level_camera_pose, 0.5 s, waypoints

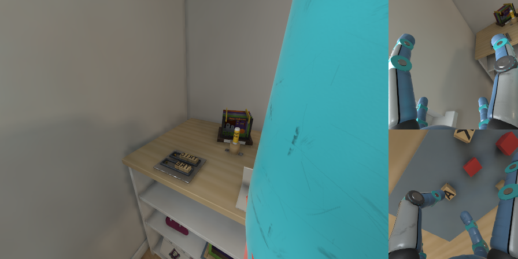R 446 292 403, -1 100 5, 50 -4 87, 36, tips 0 -25 124, 92 0 112, 0 25 124, -92 0 112. L -436 -35 -169, 17 7 98, 98 -11 -16, 126, tips 0 73 123, 73 0 123, 0 -73 123, -73 0 123. Base. Head -59 25. Camera 375, 0 42 91, 100 0 0
R611573351499600505550496587036t500500500i500500500m500500500r500500500 L391491208517507598598489484126t500500500i500500500m500500500r500500500 B500500500 E500500

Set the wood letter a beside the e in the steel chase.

R614577349500600499550501587036i504500496r496500496
